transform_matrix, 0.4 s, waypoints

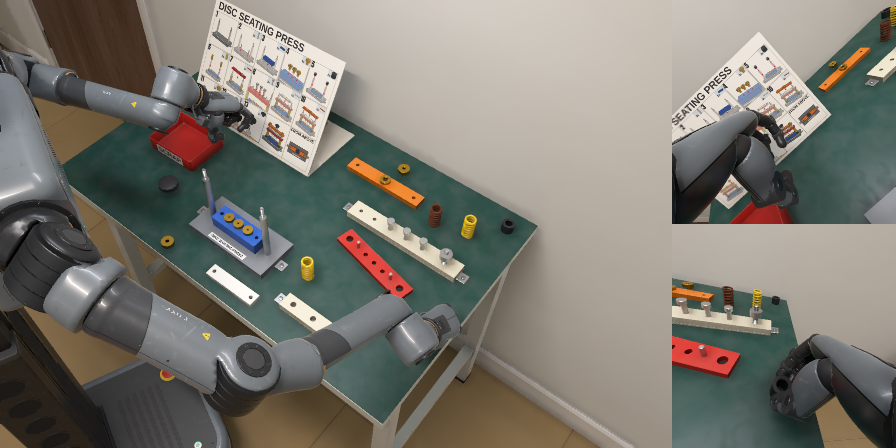R 664 -332 23, 0 38 -93, 100 0 1, 22, tips 17 25 123, 25 64 124, 6 64 125, -13 41 62. L 490 259 145, 0 0 -100, -97 -26 0, 19, tips 17 -22 108, 26 -70 109, 6 -44 75, -13 -40 67. Base. Camera 182 -833 1222, 29 54 -79, 88 -47 0
right matrix: -0.002 1.000 0.005 0.664 0.926 0.000 0.378 -0.332 0.378 0.005 -0.926 0.023; gripper: 0.022; thumb: 0.017 0.025 0.123; index: 0.025 0.064 0.124; middle: 0.006 0.064 0.125; ring: -0.013 0.041 0.062
left matrix: 0.255 -0.967 0.001 0.490 -0.967 -0.255 -0.002 0.259 0.002 0.000 -1.000 0.145; gripper: 0.019; thumb: 0.017 -0.022 0.108; index: 0.026 -0.070 0.109; middle: 0.006 -0.044 0.075; ring: -0.013 -0.040 0.067
base: 0.000 0.000 0.000

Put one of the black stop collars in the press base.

right matrix: -0.002 1.000 0.005 0.662 0.926 0.000 0.378 -0.331 0.378 0.005 -0.926 0.026; gripper: 0.008; thumb: 0.018 0.038 0.120; index: 0.024 0.058 0.123; middle: 0.006 0.057 0.123; ring: -0.013 0.042 0.057
left matrix: 0.256 -0.967 0.000 0.490 -0.967 -0.256 -0.001 0.259 0.001 0.000 -1.000 0.145; ring: -0.013 -0.040 0.066
